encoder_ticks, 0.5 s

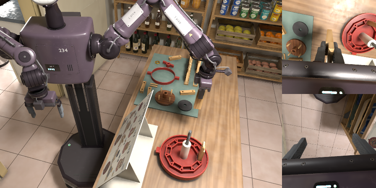R joints 152 13 -126 130 -37 36 -155, 321 -34 1097, 0 0 -100, 0 100 0, 110. L joints 14 141 -55 98 -49 43 -18, 222 649 1115, -1 0 -100, 98 -19 -1, 15. Torso joints 782. Base. Camera 979 338 1856, -72 3 -70, 2 100 2
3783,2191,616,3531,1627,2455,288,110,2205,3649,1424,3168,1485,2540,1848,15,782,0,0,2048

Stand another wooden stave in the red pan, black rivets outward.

3783,2192,617,3533,1627,2455,289,110,2058,3589,1655,3091,1419,2554,1711,0,782,0,0,2048
